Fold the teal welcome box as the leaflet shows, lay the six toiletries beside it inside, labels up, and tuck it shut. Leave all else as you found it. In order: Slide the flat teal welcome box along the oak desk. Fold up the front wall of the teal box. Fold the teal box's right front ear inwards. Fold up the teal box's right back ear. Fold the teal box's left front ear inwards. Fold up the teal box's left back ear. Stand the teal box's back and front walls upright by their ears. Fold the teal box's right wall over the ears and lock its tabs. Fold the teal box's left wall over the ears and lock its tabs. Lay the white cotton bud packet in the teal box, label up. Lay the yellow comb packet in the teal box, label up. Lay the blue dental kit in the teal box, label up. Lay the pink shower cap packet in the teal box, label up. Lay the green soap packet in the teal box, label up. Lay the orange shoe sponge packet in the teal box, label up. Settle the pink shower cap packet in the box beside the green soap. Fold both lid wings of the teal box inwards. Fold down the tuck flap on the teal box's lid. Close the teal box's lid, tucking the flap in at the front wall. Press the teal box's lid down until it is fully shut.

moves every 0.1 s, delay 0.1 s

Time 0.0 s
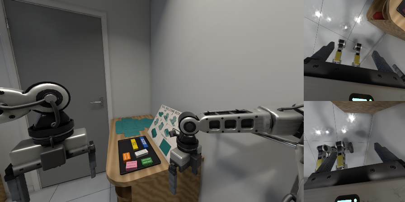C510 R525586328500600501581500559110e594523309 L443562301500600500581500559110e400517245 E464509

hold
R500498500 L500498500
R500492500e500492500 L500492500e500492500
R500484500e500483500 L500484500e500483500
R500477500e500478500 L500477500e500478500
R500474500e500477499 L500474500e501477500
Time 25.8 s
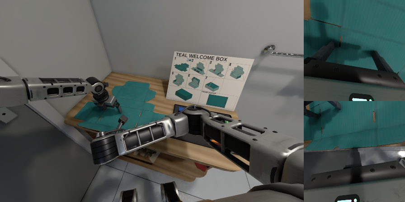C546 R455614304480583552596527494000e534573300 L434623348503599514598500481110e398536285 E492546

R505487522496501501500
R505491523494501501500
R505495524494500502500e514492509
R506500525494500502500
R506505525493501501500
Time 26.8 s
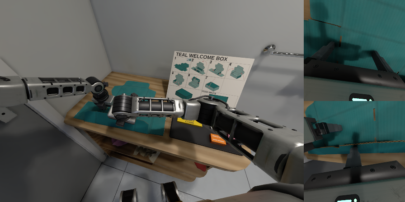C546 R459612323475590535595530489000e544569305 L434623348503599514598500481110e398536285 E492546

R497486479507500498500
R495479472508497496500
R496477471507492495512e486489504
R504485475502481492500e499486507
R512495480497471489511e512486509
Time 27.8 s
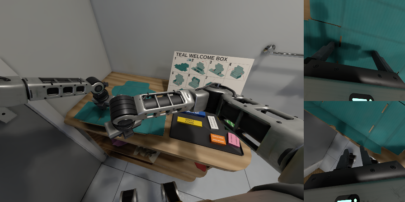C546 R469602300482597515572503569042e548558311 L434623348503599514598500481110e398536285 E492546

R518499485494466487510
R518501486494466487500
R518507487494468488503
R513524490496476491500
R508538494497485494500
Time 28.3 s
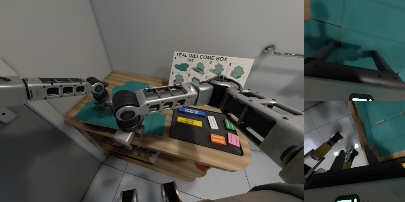C546 R478607293497600501528500596055e548555312 L434623348503599514598500481110e398536285 E492546

R504528497498493497500
R501510500
hold
hold
R502501510500499500500
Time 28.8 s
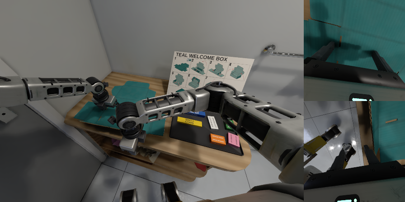C546 R479614293500600499521501598055e548558311 L434623348503599514598500481110e398536285 E492546

R505502520
R506503524500499500500
R506503524500499500526
R503502525
R498503525500500500521
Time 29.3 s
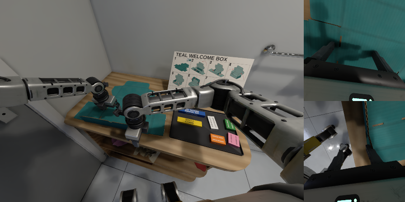C546 R481614305500600499520501598084e553556312 L433623348503599515598500481110e398536285 E492546

R490502523
R482502522500500500493
R477502519
R475503513499499501473
R475503511e475495500
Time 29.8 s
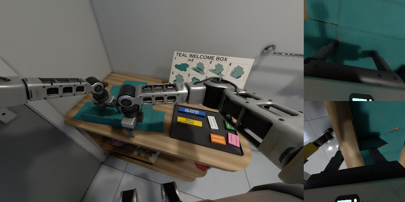C546 R473614315500600500521500598050e544555312 L433623348503599515598500480109e398536285 E492546

R474504507499499500470e474497498
R476500506
R479500500
R486501498500500501497
R495501499500500501490
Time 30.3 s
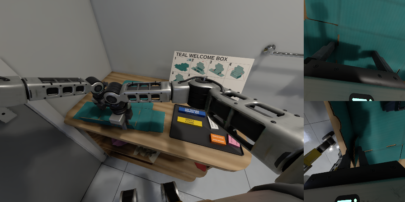C546 R462615317500600500520500598019e533554310 L433623348503599515598500480109e398536285 E492546

R499500500500500500481
hold
R499500496
R499500497498499501520
hold
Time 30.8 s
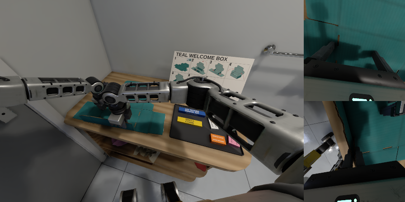C546 R462615317500600501520500598030e533554310 L434623347503599514598500479110e398536285 E492546

R500501499499500500500
hold
R500498500
R500485501
R501471503500502500500
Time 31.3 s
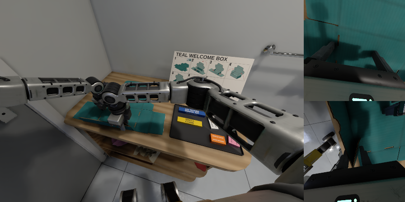C546 R462612317500600500520500598030e533553311 L434623347503599514598500479110e398536285 E492546

R507468509501510502503
R513473517503519504506
R519486524504527505500
R522499528505532505503e530500503
R524504529506535506500e528501502
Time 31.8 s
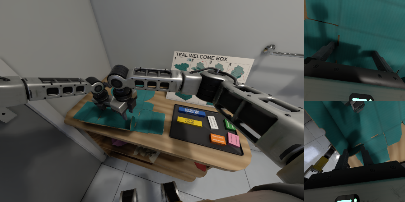C546 R469601326494600508556497582039e544549314 L434623347503599514598500479110e398536285 E492546

R525504530506535506503
R525504530506535506500
R525504530506535506504
R526504530506535506500
R526505529506535506503
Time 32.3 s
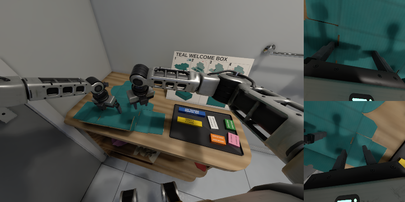C546 R484603343493597524596500529046e558552313 L434623347503599514598500479110e398536285 E492546

R526508529506535506500
R524516528506533506500
R516533519504523504500e504515494
R506546509502511502500e499518493
R500539503e495517494
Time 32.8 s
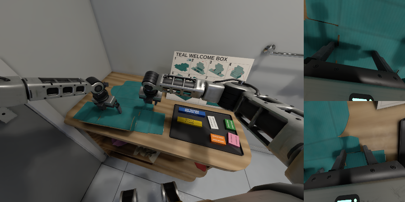C546 R494618354499594535598509480049e561559310 L434623347503599514598500479110e398536285 E492546

R498525501e495510497
R498512501
R499504501500500500500
hold
hold
R496502502
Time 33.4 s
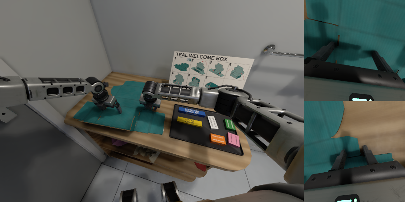C546 R493622355499594535598509480049e560561309 L434623347503599514598500479110e398536285 E492546

R493502504500499500500
R491502505500498501500
R492501505
R494499504
R496496503
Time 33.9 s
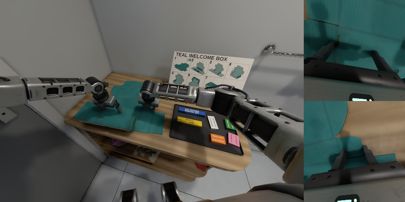C546 R491622356499594534598508481050e557561309 L433623347503599514598500479110e398536285 E492546

R496492502
R495489502
R494487502
R492485501
R489484501
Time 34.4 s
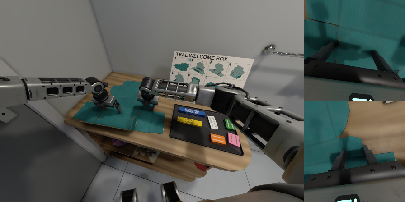C546 R490616357499594535598508481051e556559310 L433623347503599514598500480110e398536285 E492546

R489488501499499501500
R499509499495499503500
R510529497492498505500
R506525498494499504500
R498507500498500502500
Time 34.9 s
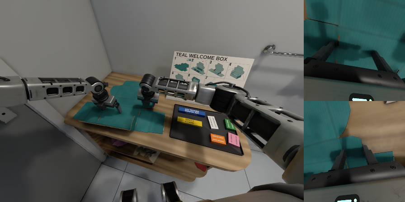C546 R491621356496596527598510482049e557561309 L433623347503599514598500480110e398536285 E492546

R493492502
R492484502500500502500
R488480503501499504500e500490504
R485481503501499506500
R482484504501500506500
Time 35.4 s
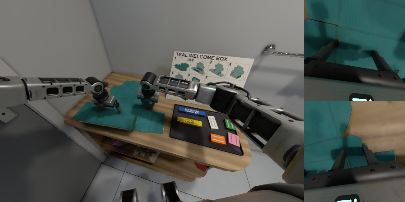C546 R488614357492596528597514482051e557558311 L433623348503599514598500480110e398536285 E492546

R479487504501500506500
R478491504501500506500
R476496505501500506500
R474500506502500508500
R474503506503500511500
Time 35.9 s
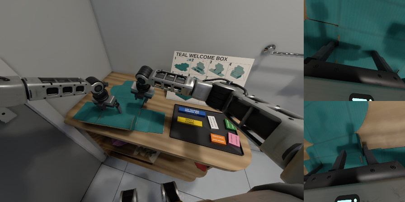C546 R476609359481594529595525482049e550558311 L433623347503599514598500480110e398536285 E492546

R476508505503500513500
R478514505502500514500
R483518504502500513500
R489518503502500510500
R494514502501500506500
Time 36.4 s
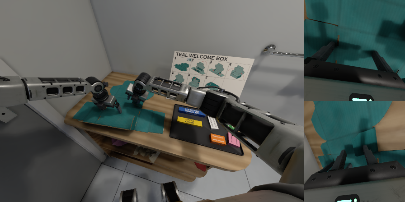C546 R465615361460585533587547483049e549566307 L433623347503599514598500480110e398536285 E492546

R497510501e500502498
hold
R499504500500500499500
R505490499499500492500
R510474498496499485500
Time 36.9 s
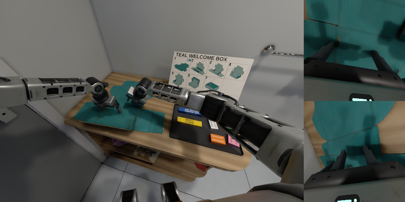C546 R464617361459585534586548484048e549565308 L433623348503599514598500480110e398536285 E492546

R513462497493499481500
R512461494491499479505 L498504499
R506473484491499482500 L488486501500499500500
R501489473493499486503 L477465504500498500500e485481491
R498499468494499489500 L472453506e485476489
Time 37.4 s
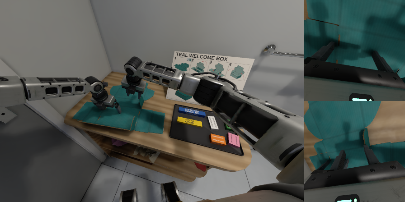C546 R469601353491598520597513481058e539552312 L428616348503599514598500482110e395532283 E492546

R496506469495499492500 L470454504499502501492e485478486
R493521474495500494500 L471464493497513504500e485483485
R490534480496500495500e483511493 L474475481496524506489e485486484
R490541489 L480488473495530508500
R492541497500500499503 L485496470494533509491
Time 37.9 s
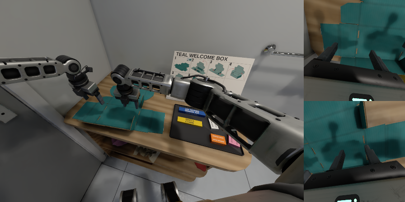C546 R466611341502599513598501482058e531556309 L415598343499600510591505458093e386522274 E492546

R496533500 L488499470493534510500
R498520501 L487500470493533510490
R499509501 L487500469494533509500e490493486
L487500470494533509491e489491483
L487501471493533509500
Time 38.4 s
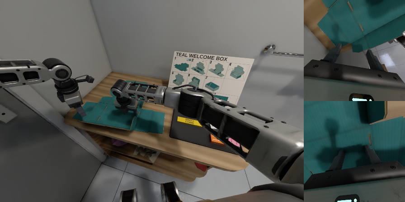C546 R464623342502599514598500482060e528560306 L407598324483598503539510408065e380520266 E492546

L487502471493533509491
L487507471493533509500
L488516474494531509500e488512482
L492534484496520506500e493520493
L497545494498508502500e500525505
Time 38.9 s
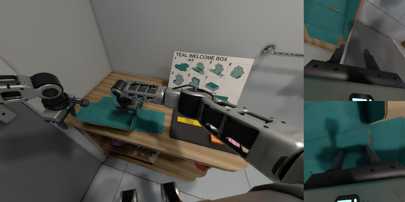C546 R464623342502599514598500482060e528560306 L401603311470595506485501401056e374524258 E492546

L499532499e502519506
L500511500
hold
L500500501500500500500
L500501502
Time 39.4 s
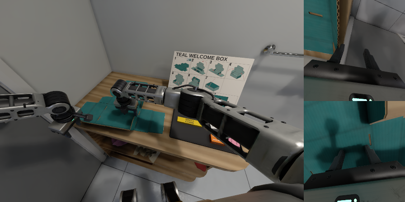C546 R464623342502599514598500482060e528560306 L401614310470595506482500402056e375529259 E492546

L501502508
L502502515
L503503519500499500500
L504504520500499498523
L507506521498500492500
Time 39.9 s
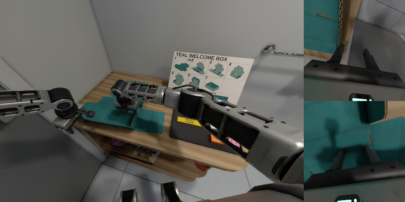C546 R463623342502599514598500482060e528560307 L402613317470595506483501402057e378529264 E492546

L513506520496500486513
L519506517495500484500
L525504512496500485493
L528503507497500489500
L528503504497500492473
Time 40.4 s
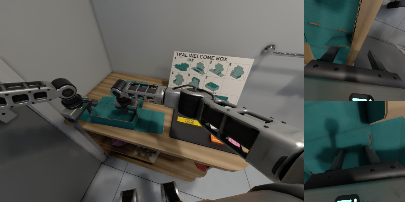C546 R464623342502599514598500482060e528560306 L413614325496600502483501401077e381532268 E492546

L528502503498500495500e509499512
L527503500499500498470
L524500497
L519500493
L511500494
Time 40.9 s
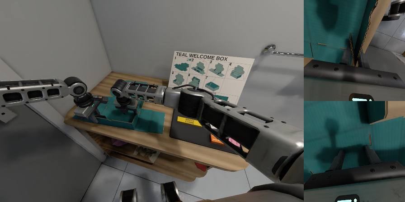C546 R464622342502599514598500482060e528560306 L427615324500600500483500401020e384532273 E492546

L504500498500500500490
L500501501500500500490
L500501500499500500494
L500501500499500500494
L499501500499500500494
